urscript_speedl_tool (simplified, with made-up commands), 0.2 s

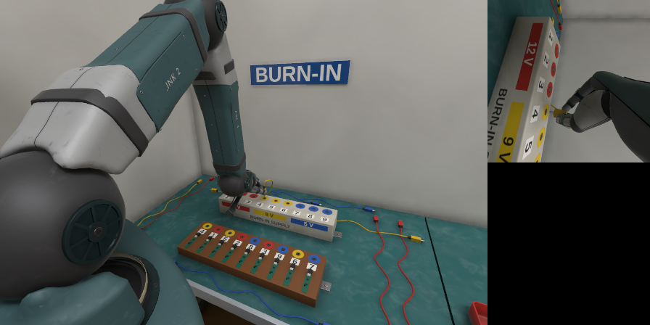R 41 408 715, 66 65 38, -38 -15 91, 0, tips 16 36 124, 16 58 126, 7 45 62. Base. Camera 508, -2 39 92, 100 6 0

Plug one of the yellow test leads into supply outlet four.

speedl(in_tool([0.023, -0.002, 0.021, -0.01, -0.01, -0.01]), a=5)
rq_move(255)
set_thumb([0.000, 0.000, 0.000])
set_index([0.000, 0.000, 0.000])
set_middle([0.000, 0.000, 0.000])
set_base([0.000, 0.000, 0.00])
